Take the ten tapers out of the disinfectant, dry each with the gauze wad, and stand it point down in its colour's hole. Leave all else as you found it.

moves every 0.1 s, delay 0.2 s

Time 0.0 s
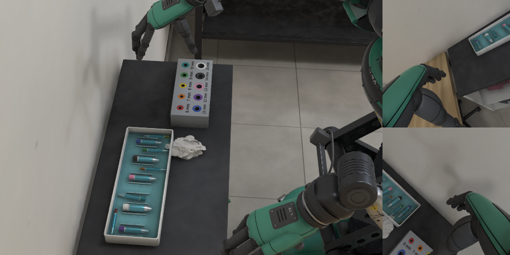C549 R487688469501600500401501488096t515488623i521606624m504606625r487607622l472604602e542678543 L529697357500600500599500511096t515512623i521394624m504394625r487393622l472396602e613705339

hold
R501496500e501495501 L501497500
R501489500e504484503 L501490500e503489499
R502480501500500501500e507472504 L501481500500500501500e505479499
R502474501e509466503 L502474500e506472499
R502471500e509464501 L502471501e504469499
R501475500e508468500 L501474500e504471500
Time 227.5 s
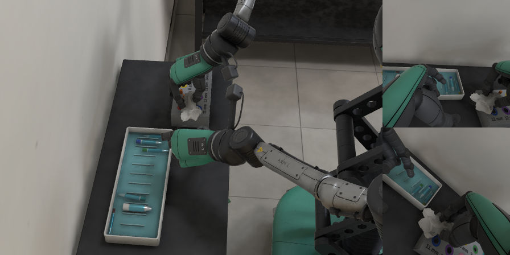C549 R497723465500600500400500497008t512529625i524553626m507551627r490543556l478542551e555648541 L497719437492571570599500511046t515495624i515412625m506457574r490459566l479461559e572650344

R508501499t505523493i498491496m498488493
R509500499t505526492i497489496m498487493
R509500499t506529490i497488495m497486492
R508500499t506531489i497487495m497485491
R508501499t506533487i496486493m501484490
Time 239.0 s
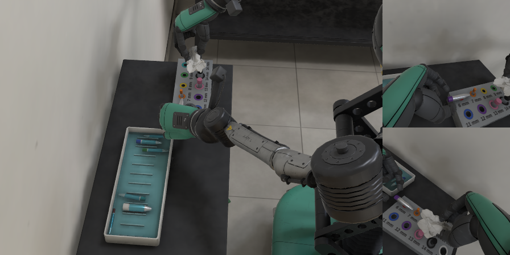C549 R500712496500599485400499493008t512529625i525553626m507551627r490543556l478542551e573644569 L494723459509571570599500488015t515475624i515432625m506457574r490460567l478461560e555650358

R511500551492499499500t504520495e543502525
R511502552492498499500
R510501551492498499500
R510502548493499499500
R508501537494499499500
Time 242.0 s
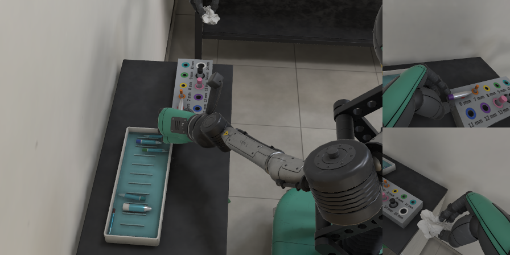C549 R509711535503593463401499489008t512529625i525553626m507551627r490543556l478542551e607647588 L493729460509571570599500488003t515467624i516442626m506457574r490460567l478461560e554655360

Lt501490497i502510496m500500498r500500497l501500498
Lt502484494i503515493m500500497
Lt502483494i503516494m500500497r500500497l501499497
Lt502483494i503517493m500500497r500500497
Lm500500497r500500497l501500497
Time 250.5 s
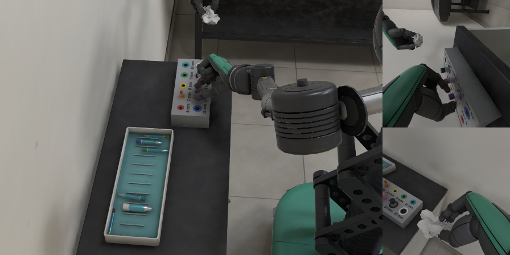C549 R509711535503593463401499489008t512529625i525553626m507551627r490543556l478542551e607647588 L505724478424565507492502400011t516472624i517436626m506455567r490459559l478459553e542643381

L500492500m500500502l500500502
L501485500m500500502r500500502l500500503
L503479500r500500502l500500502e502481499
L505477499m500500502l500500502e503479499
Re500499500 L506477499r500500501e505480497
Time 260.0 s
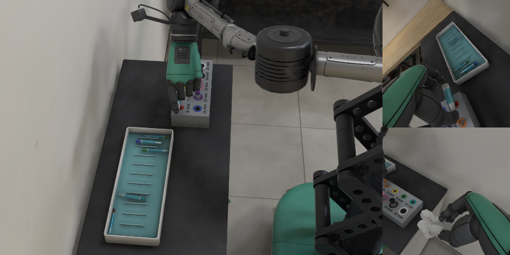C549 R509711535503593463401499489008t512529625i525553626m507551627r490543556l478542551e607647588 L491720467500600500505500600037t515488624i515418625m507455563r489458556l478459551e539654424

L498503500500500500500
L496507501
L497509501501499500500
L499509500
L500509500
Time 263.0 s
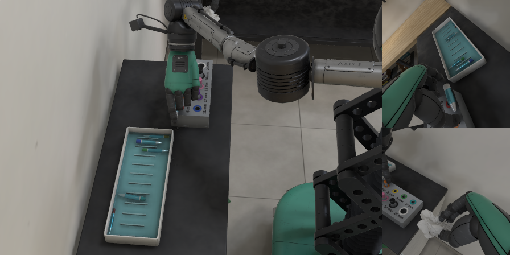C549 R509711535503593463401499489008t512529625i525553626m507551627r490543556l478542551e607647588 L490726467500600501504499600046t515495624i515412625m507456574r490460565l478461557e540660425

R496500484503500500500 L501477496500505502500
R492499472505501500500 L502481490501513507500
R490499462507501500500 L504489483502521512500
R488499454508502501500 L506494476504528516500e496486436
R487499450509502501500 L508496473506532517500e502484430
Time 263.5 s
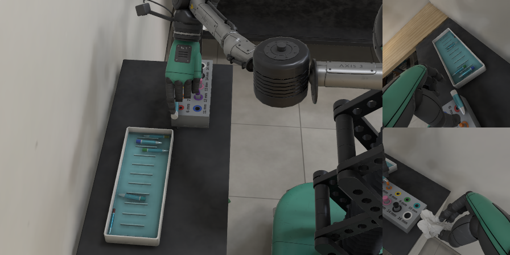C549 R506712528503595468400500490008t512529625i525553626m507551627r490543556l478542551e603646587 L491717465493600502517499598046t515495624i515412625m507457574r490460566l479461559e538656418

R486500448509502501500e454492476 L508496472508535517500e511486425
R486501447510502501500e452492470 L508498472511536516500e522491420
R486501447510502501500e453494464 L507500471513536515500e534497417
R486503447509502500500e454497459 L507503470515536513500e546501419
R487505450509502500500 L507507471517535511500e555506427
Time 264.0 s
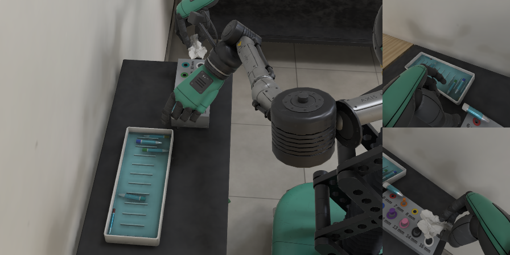C549 R499712503501599484400500493008t512529625i525553626m507551627r490543556l478542551e581643576 L493715452472592527570500572046t515495624i515412625m507457574r490460566l479461560e541649381

R488506454509502501500 L505509471518535509500e559507439
R490505462507501501500t505521494 L504509474516531506500
R493505473505501500500t505520494 L503507478513525504500
R496503486 L501504486509516502500
R498501495 L500502494505508501500
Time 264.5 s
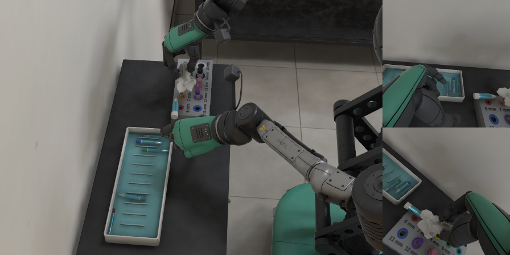C549 R493715480501600499400501496008t512529625i525553626m507551627r490543556l478542551e562642554 L497718439487575565598500520046t515495624i515412625m507457574r490460566l479461560e567651347

hold
hold
R500499498 L499500500i500502500
R497498485500500501500 Lt500495500i500507500
R493498471 Lt500489500i500513500
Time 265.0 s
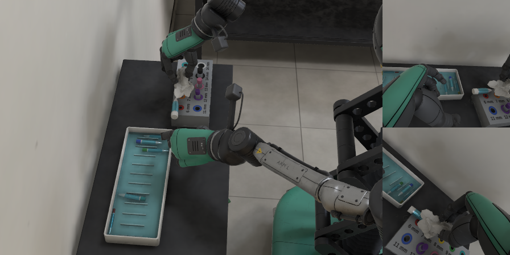C549 R493716478501600500400501497008t512529625i525553626m507551627r490543556l478542551e559642550 L497719437493571570600500510046t515495624i515412625m507457574r490460566l479461560e573651344

R493504469 Lt500489500i500513500
R495511476 Lt500490500i500511500
R498514487 Lt500491500i500505500
R500512495 Lt500502500i500501500
R501510500 Lt501497499i501506499m500500499r500500498l500500499
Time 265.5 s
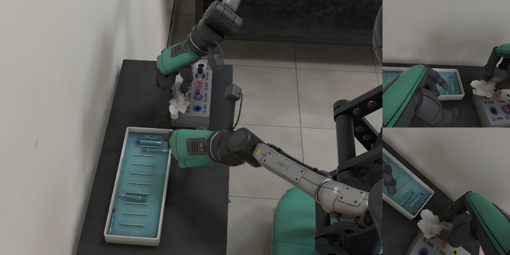C549 R490718466500600500400500497008t512529625i525553626m507551627r490543556l478542551e555644540 L497719437493571570600500510025t515482625i515428625m507457574r490460566l479461560e572651344

R500508502 Lt500497500i500501500m499500500r501500500l501500500
R501506502 Lt500496500i500502500r500499500l501500500
R504504502 Lt500493499i500505499m500500498r500499498l500500498
R507503501 Lt500499500i500499500m500500501r499500500l500500501
R509502500 Lr500500501l500500501
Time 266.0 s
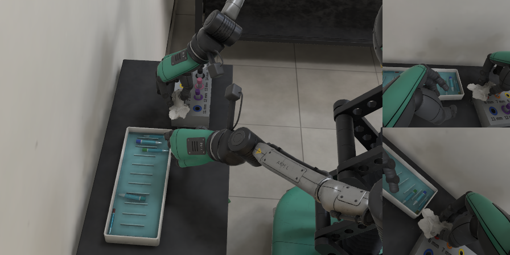C549 R490722465500600500400500497008t512529625i525553626m507551627r490543556l478542551e554647538 L497719437493571570600500510019t515478624i515431625m506457574r490460566l479461559e572651344

R509501499t504521494
R509500499t504524493i496490496m498487493
R509501499t505527491i496489495m498486492
R509501499t505529489i496487494m497485491
R509500500t506532488i497486494m497484490
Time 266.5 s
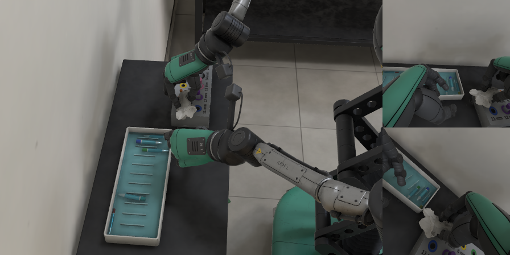C549 R495723465500600500400500497007t512529625i524553626m508551627r490543556l478542551e555647540 L497719437493571570600500510019t515477624i515430625m506457575r490459566l479461560e572651344

R509500500t507534487i496486494m497483490
R509501499
R509501499t508531489i496488495m497483491
R509500499t508533487i498486494m497482490
R508500500
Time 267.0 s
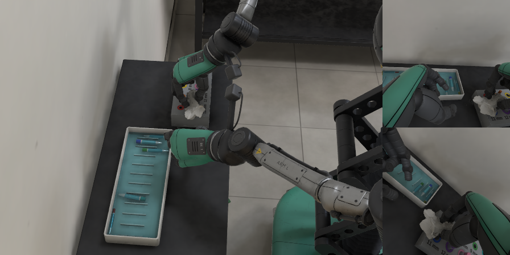C549 R499723465500600500400500497005t510531625i521552625m507551627r490543556l478542551e555647541 L497719437493571570600500510019t515477624i515430625m506457575r490459566l479461560e572651344

R509501499
R509501499
R509500499
R508500500
R505497500
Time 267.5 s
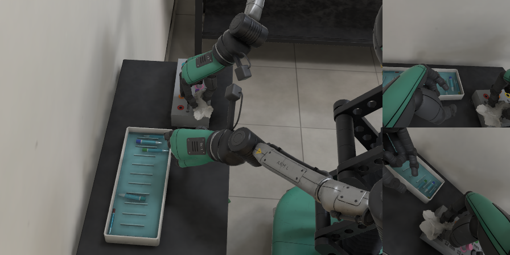C549 R504723465500600500400500497005t508531624i522551625m508551628r490543556l478542551e556646543 L497719437493571570600500510019t515477624i515430625m506457575r490459566l479461560e572651344

R502494500
R500492499
R500492500t509525492i499490496m497485492
R501492501t509517496i500494498m498489494
R501491504 L501500501
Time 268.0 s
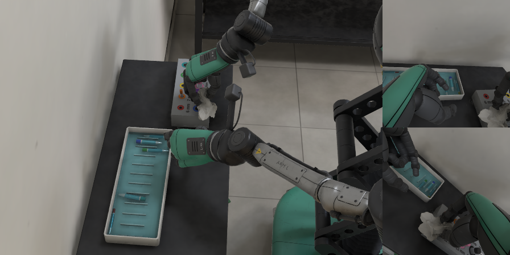C549 R506721465500600500400500497004t507532624i522551625m508551628r490543556l478542551e556645543 L497719437493571570600500510019t515477624i515430625m506457575r490459566l479461560e572651344

R501488511499499500500i499493497 L504500506
R501485520498499500500 L507501514500502500500
R502486532496499500500 L512502524500504500500
R502490542494499500500 L515503532500505500500
R502492550492499500500 L516504534500505500500e484506512
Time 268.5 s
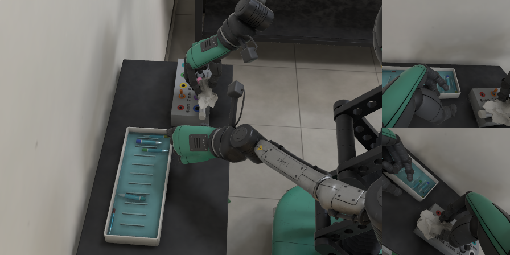C549 R506715470500600498400500496008t511529625i524552626m509551628r490543556l478542551e559642549 L499719441494571570600500508019t515477624i515430625m506457575r490459566l479461560e571652344

R502493552492499499500 L515506531500504500500e484505512
R503494552492499499500 L512507525500503500500
R503495551492498499500t505522494i497492497m496488494 L511507520500503500500
R502497551492498500500t505520494i498492497m496489494 L507505514
R502499552492498500500e543503526 L505503510500501500500
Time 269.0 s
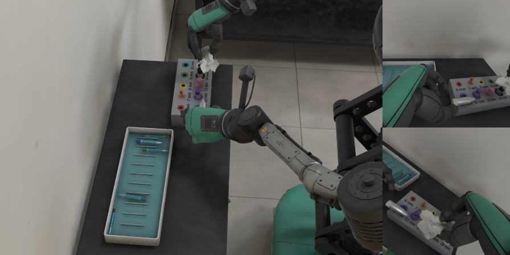C549 R507711495501599484400500494008t511529625i524552626m509551628r490543556l478542551e576642571 L506722456500571571600500501019t515477624i515430625m506457575r490459566l479461560e564655350

R502501552492499499500e540502521 L502501505500501500500
R502501552492499499500t505521494i497491497m500488493e536503516
R503504551492499499500t505520495i497492497m500489494e533505513
R502502548493499499500e530507510
R501501538495499499500e520506506
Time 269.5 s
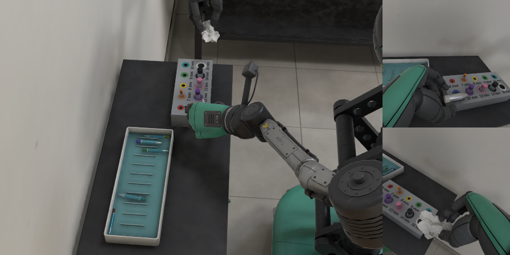C549 R508711521502595470400499491008t511529625i525553626m506551628r490543556l478542551e598644585 L508723459501571571600500498019t515477624i515430625m506457575r490459566l479461560e562657352

R501501526496499500500e512504503
R501501512498499500500e504501501 L501501500
hold
hold
hold
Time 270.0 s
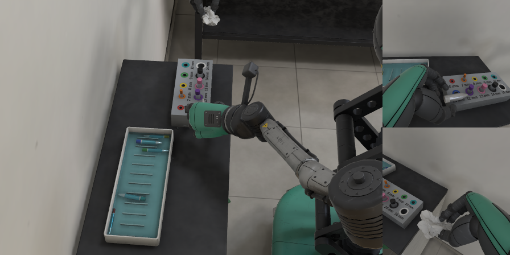C549 R509712535503593462401499490008t511529625i524553626m505551628r490543556l478542551e607646588 L508723460501571571600500499019t515477624i515430625m506457575r490459566l479461560e562657352

hold
hold
L499502499
L497505498
L497507498500501500500
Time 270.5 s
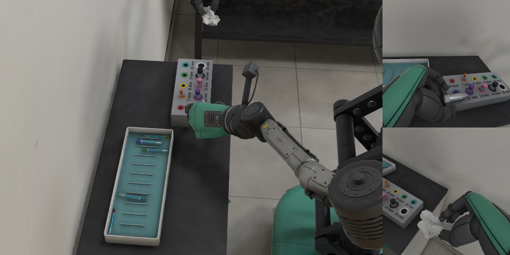C549 R509712535503593463401499490008t511529625i524553626m505551628r490543556l478542551e607646588 L508723459501571571600500499019t515477624i515430625m506457575r490459566l479461560e562657352

L498507499
L499506500
L499505500
L500504500
L500502500
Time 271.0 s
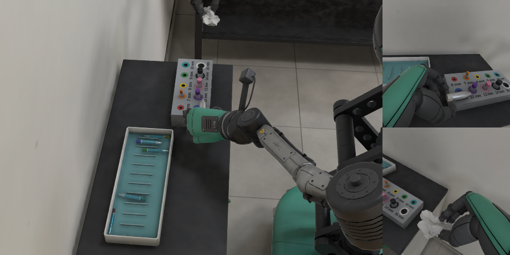C549 R509712535503593463401499490008t511529625i524553626m505551628r490543556l478542551e607646588 L507727459502571571600500498019t515477624i515430625m506457575r490459566l479461560e562659353

L500501500
hold
hold
hold
Lt500495500i500503500
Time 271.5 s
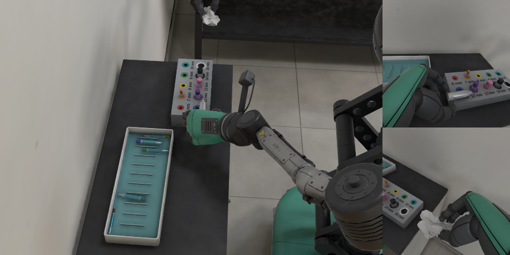C549 R509712535503593463401499490008t511529625i524553626m505551628r490543556l478542551e607646588 L507728459502571571600500498019t515477624i515430625m506457575r490459566l479461560e562660353

hold
Lt500495500i500503500
Lt500496500i500503500
Lt500496500i500503500
Lt500496500i500503500
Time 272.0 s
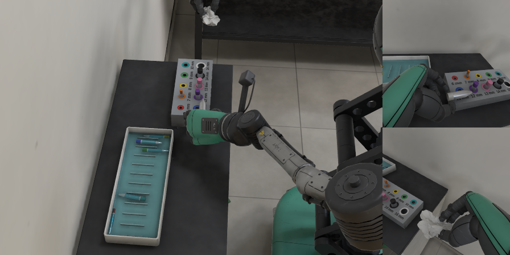C549 R509712535503593463401499490008t511529625i524553626m505551628r490543556l478542551e607646588 L507728459502571571600500498012t515472624i516432625m506457575r490459566l479461560e562660353

Lt500496500i500503500
Lt500496500i500504500
Lt500496500
Lt500496500i500504500
Lt500497499i500503499m500500499
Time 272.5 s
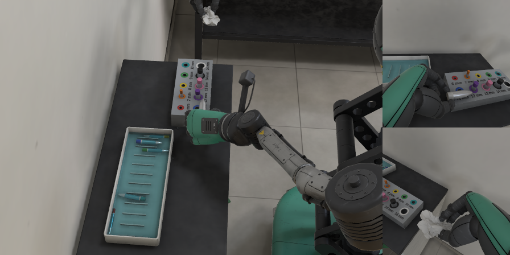C549 R509712535503593463401499490008t511529625i524553626m505551628r490543556l478542551e607646588 L507728459502571571600500498004t515466624i516437625m506457575r490459566l479461560e562660353

Lt501491497i501509497m500500497r500500498l500500498
Lt501485494i502515495r500500497
Lt501484494i502515495m500500497l501500497
Lt501484494i502516494m500500497r500500497
Lm500500497r500500497l501499497
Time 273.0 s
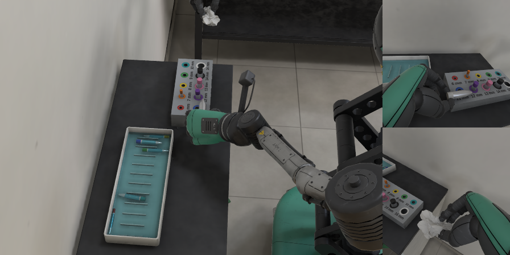C549 R509712535503593463401499490008t511529625i524553626m505551628r490543556l478542551e607646588 L507728459502571571600500498002t515464624i516438625m506456572r490459564l479461558e562660353

Lm500500497r500500497
Lm500500497r500500497l500500498
Lm500500497r500500497l500500498
hold
Lm500500497r500499497l500499498
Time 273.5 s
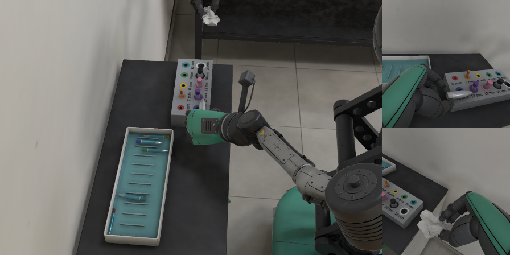C549 R509712535503593463401499490008t511529625i524553626m505551628r490543556l478542551e607646588 L507728459502571571600500498001t515464624i515439625m506456567r490460560l479460554e562660353

hold
hold
L500498500m500499498r499499499l500499499
L500497500
L500493500
